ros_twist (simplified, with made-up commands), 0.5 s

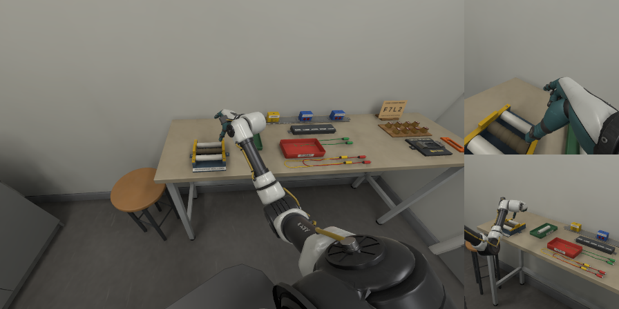R 658 -314 993, 46 31 -83, 88 -25 40, 72, tips 15 -12 123, 16 105 124, 6 43 74, -10 40 66, -21 39 60. Base. Head -30 42. Camera 86 -46 1440, 61 -37 -70, -50 -87 2

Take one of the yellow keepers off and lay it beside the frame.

twist: {linear: {x: -0.020, y: -0.004, z: -0.021}, angular: {x: -0.29, y: 0.50, z: -0.21}}
gripper: {position: 0.072}
thumb: {thumb_x: 0.000, thumb_y: 0.000, thumb_z: 0.000}
index: {index_x: 0.000, index_y: 0.000, index_z: 0.000}
middle: {middle_x: 0.000, middle_y: 0.000, middle_z: 0.000}
ring: {ring_x: 0.000, ring_y: 0.000, ring_z: 0.000}
little: {little_x: 0.000, little_y: 0.000, little_z: 0.000}
cmd_vel: {linear: {x: 0.000, y: 0.000}, angular: {z: 0.000}}
head: {pan: 0.00, tilt: 0.00}
